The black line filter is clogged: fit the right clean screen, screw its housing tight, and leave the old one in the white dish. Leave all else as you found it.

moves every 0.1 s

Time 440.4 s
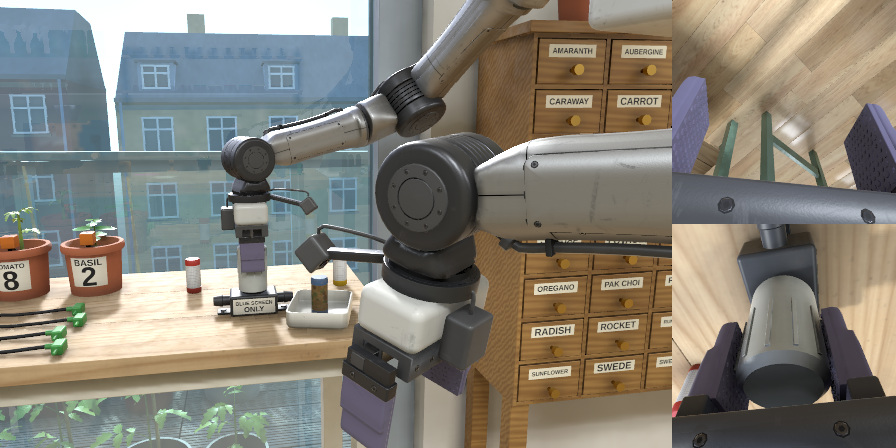C511 R461561477500600500510500400048e533492509 L510556349489598517569495572094e580498292

R501502500500555500500e511519488
R501502500500555500500
R501502500500556500500
R501502500500556500500
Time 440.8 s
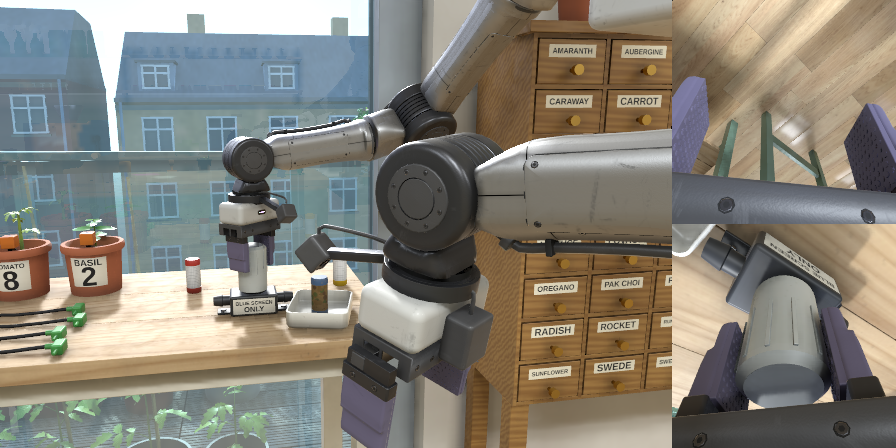C511 R461561477500600500433500426048e537500503 L510556349489598517569495572094e580498292

R501502500500556500500
R501502500500555500500
R501502499500556500500
R501502499500556500500
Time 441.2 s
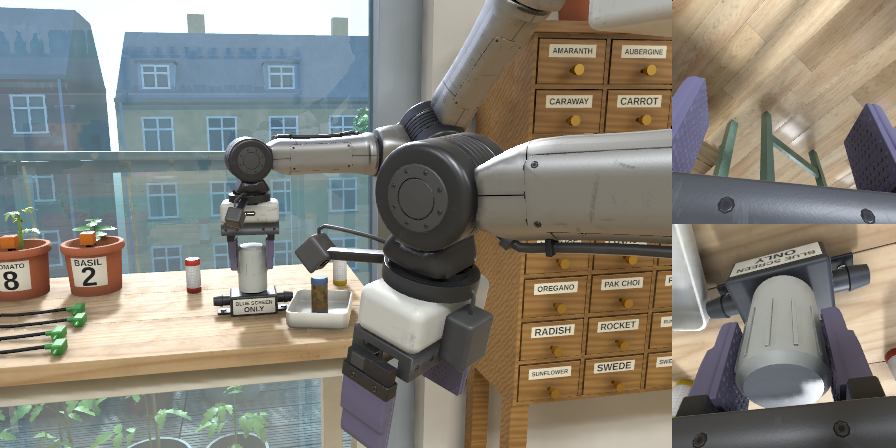C511 R461561477500600500401500490048e541508495 L510556349489598517569495572094e580498292

R501502499500555500500
R500502499500555500500
R500502499500556500500e503514473
R500502499500554500500
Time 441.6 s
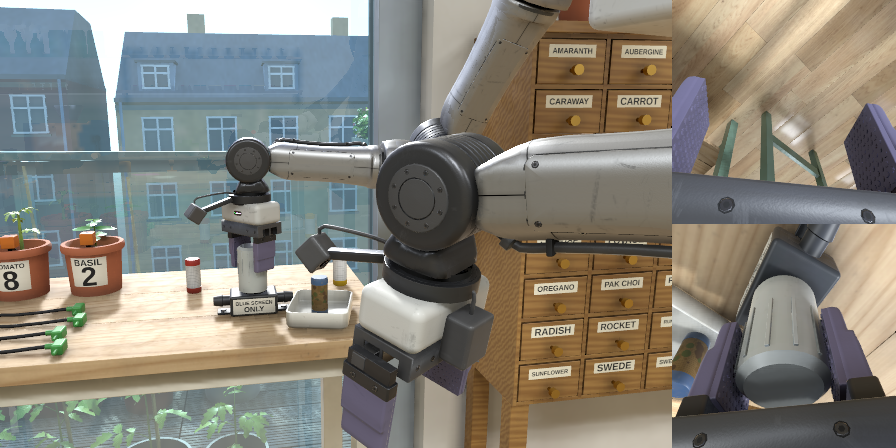C511 R461561477500600500425500566048e543515484 L510556349489598517569495572094e580498292

R500502499500546500500
R500502500500535500500
R500502500500520500500e500506483
R500502500500507500500
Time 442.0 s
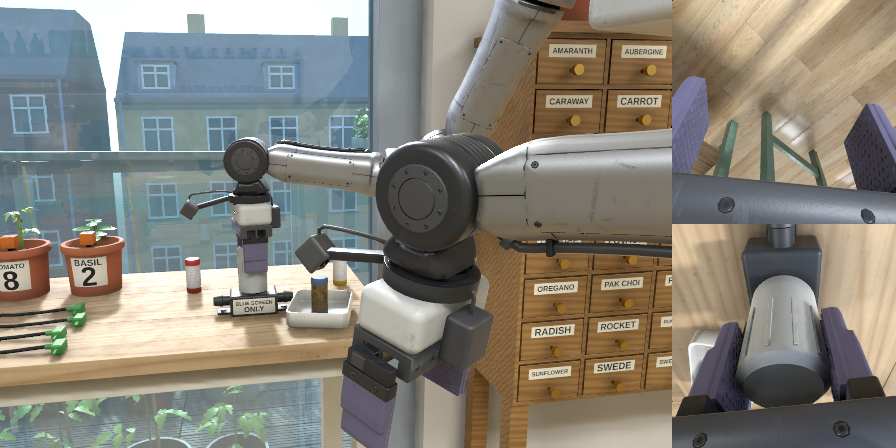C511 R462561477500600500469500595048e543518475 L510556349489598517569495572094e580498292

hold
hold
R500502500500499500512
hold
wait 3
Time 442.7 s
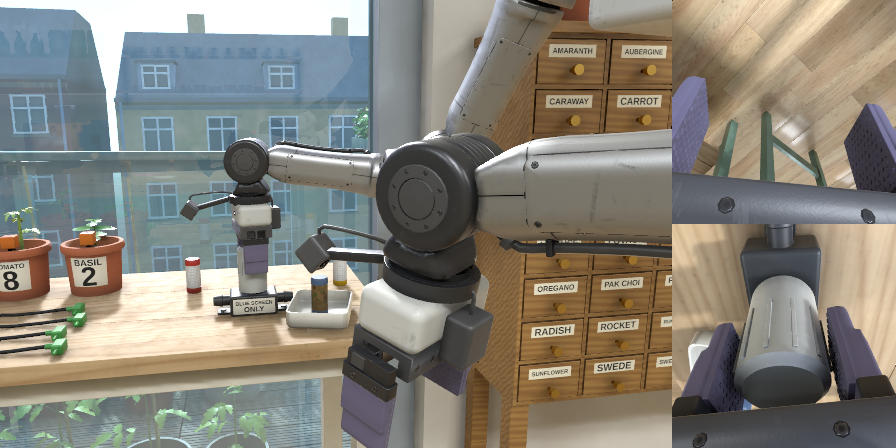C511 R462562477500600500470500595059e543518474 L510556349489598517569495572094e580498292

hold
R499499499500491500500
R499499500500476500500
R500499501500461500500
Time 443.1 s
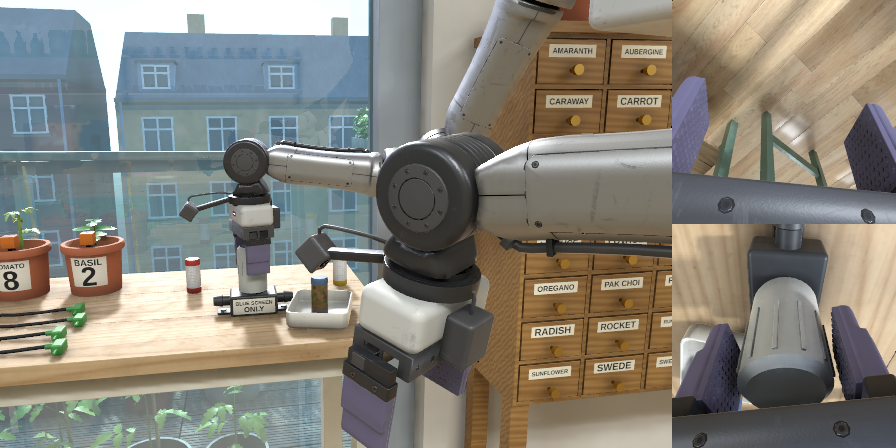C511 R461562477500600500454500589060e543518476 L510556349489598517569495572094e580498292

R500499501500451500500
R500499500500446500500e498486530
R500500500499445500500
R500500500499444500500
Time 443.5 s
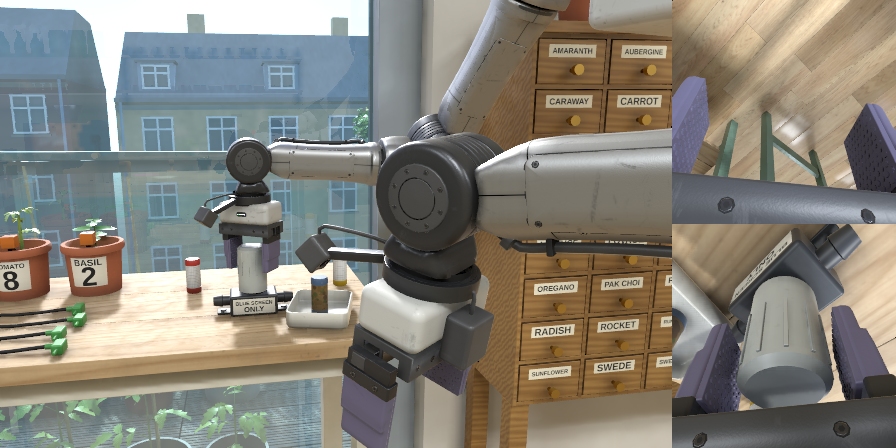C511 R461562477500600500405500531060e542512488 L510556349489598517569495572094e580498292

R500500500499444500500
R500499500500445500500
R500499500500445500500
R500500500500445500500
